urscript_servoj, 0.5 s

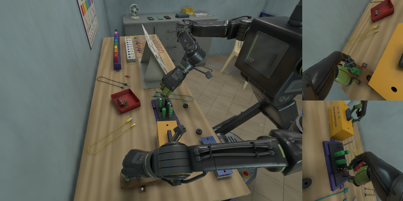R joints 85 28 -92 113 45 -76 45, 492 -37 101, 21 -28 -94, 78 62 -1, 28, tips 15 25 125, 24 68 125, 6 68 125, -10 40 66, -21 39 60. L joints 86 37 -96 47 115 -50 -37, 671 290 68, 0 0 -100, -79 61 0, 27, tips 15 -26 125, 23 -68 126, 6 -68 126, -10 -40 66, -22 -39 60. Torso joints 368. Base. Camera 671 503 566, -13 -73 -67, -98 18 0
servoj([1.4915, 0.4879, -1.5996, 1.9679, 0.7789, -1.3334, 0.7870]) # right
rq_move(182) # right
set_thumb([0.015, 0.025, 0.125]) # right
set_index([0.024, 0.068, 0.125]) # right
set_middle([0.006, 0.068, 0.125]) # right
set_ring([-0.010, 0.040, 0.066]) # right
set_little([-0.021, 0.039, 0.060]) # right
servoj([1.5007, 0.6440, -1.6668, 0.8123, 2.0007, -0.8794, -0.6436]) # left
rq_move(183) # left
set_thumb([0.015, -0.026, 0.125]) # left
set_index([0.023, -0.068, 0.126]) # left
set_middle([0.006, -0.068, 0.126]) # left
set_ring([-0.010, -0.040, 0.066]) # left
set_little([-0.022, -0.039, 0.060]) # left
set_torso([0.368])
set_base([0.000, 0.000, 0.0000])

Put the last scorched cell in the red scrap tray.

servoj([1.4386, 0.4782, -1.6293, 1.9546, 0.7018, -1.3184, 0.8159]) # right
rq_move(183) # right
set_ring([-0.010, 0.040, 0.065]) # right
rq_move(182) # left
set_little([-0.021, -0.039, 0.060]) # left
set_base([0.000, 0.000, -0.0001])
